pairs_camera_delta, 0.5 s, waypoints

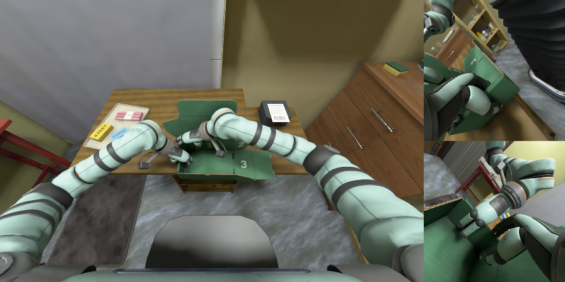R -86 23 550, -18 42 89, -98 -13 -13, 45, tips 13 11 104, 17 69 105, 3 69 105. L -119 95 562, -12 53 84, -99 -10 -8, 6, tips 11 -31 103, 18 -50 104, 3 -50 104. Base. Head 0 48. Camera 1318, 0 -54 -84

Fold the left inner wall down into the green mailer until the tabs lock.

R: position x=+1 y=+7 z=+13 rotation rx=-0.2 ry=+2.0 rz=-1.3 grip=-13 index index_x=+3 index_y=-3 index_z=+2 middle middle_x=+1 middle_y=-3 middle_z=+0 | L: position x=+0 y=+0 z=+2 rotation rx=-0.5 ry=+6.3 rz=-4.0 grip=+3 thumb thumb_x=+0 thumb_y=+1 thumb_z=+0 index index_x=+0 index_y=-2 index_z=+0 middle middle_x=+0 middle_y=-2 middle_z=+0 | base forward=+0 left=+0 turn_left=+0.0 | head pan=+0.5 tilt=+0.0
